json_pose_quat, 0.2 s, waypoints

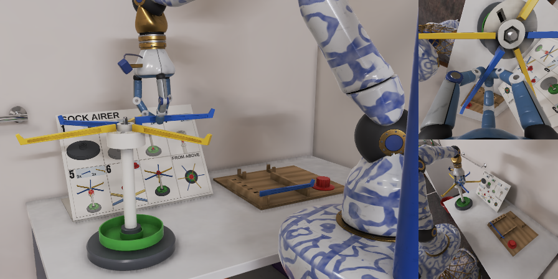R 492 197 1058, -5 0 -100, 96 -28 -5, 2, tips 0 -14 146, 6 4 144, -4 4 145. Base. Camera -266 741 1217, 72 -66 -22, -68 -73 -1
{"arm": {"position": [0.492, 0.197, 1.058], "rotation": [0.018, -0.798, -0.601, 0.021], "gripper": 0.002, "thumb": [0.000, -0.014, 0.146], "index": [0.006, 0.004, 0.144], "middle": [-0.004, 0.004, 0.145]}, "base": [0.000, 0.000, 0.000]}

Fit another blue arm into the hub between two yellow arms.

{"arm": {"position": [0.492, 0.196, 1.050], "rotation": [0.017, -0.798, -0.601, 0.020], "gripper": 0.020, "thumb": [0.000, 0.009, 0.132], "index": [-0.019, -0.010, 0.124], "middle": [0.021, -0.012, 0.122]}}
